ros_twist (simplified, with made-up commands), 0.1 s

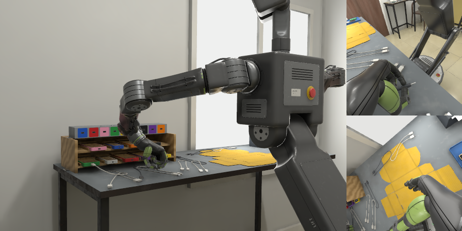R 470 -418 270, -4 91 -42, 55 -33 -77, 96, tips 15 -12 123, 21 106 124, 4 106 125, -13 107 122, -28 104 102. L 372 291 27, -43 15 -89, 31 95 1, 0, tips 17 -35 106, 19 -53 109, 7 -45 63, -10 -41 57, -22 -41 51. Base. Camera -733 999 303, 81 -58 -5, -58 -82 1

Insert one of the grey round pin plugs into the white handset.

right_twist: {linear: {x: 0.000, y: 0.000, z: 0.000}, angular: {x: 0.00, y: 0.00, z: 0.00}}
right_gripper: {position: 0.096}
right_thumb: {thumb_x: 0.000, thumb_y: 0.000, thumb_z: 0.000}
right_index: {index_x: 0.000, index_y: 0.000, index_z: 0.000}
right_middle: {middle_x: 0.000, middle_y: 0.000, middle_z: 0.000}
right_ring: {ring_x: 0.000, ring_y: 0.000, ring_z: 0.000}
right_little: {little_x: 0.000, little_y: 0.000, little_z: 0.000}
left_twist: {linear: {x: 0.010, y: 0.012, z: 0.009}, angular: {x: 0.00, y: 0.00, z: 0.00}}
left_gripper: {position: 0.000}
left_thumb: {thumb_x: 0.000, thumb_y: 0.000, thumb_z: 0.000}
left_index: {index_x: 0.005, index_y: 0.010, index_z: -0.005}
left_middle: {middle_x: 0.000, middle_y: 0.000, middle_z: 0.000}
left_ring: {ring_x: 0.000, ring_y: 0.000, ring_z: 0.000}
left_little: {little_x: 0.000, little_y: 0.000, little_z: 0.000}
cmd_vel: {linear: {x: 0.000, y: 0.000}, angular: {z: 0.00}}
